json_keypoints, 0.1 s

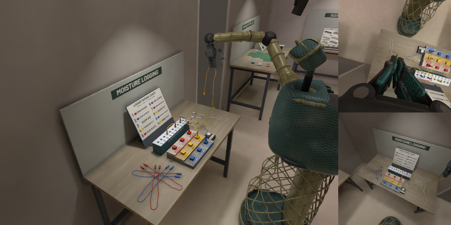R 705 -368 524, -20 5 -98, 20 98 1, 3. Base. Camera 300 1427 1166, 37 -77 -52, -91 -40 -5
{"arm": {"points": [729.3, -374.4, 641.2, 702.8, -379.4, 523.7, 707.4, -356.8, 524.0]}, "base": [0.0, 0.0, 0.000]}

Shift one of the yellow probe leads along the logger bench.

{"arm": {"points": [729.2, -374.2, 641.4, 703.0, -377.8, 524.0, 707.0, -358.2, 524.2]}}
